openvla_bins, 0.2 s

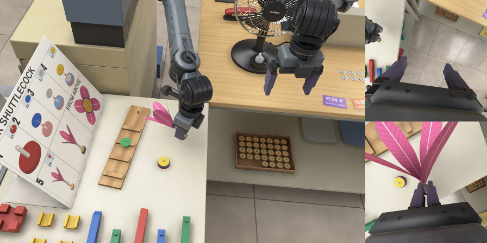R -5 36 1067, -20 56 80, 44 -68 59, 12. L 270 -86 886, -5 63 77, 100 -2 8, 94. Base. Camera 917, 5 -63 -77

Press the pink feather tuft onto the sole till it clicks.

127 133 124 137 100 120 0 128 128 128 128 128 128 255 128 128 128
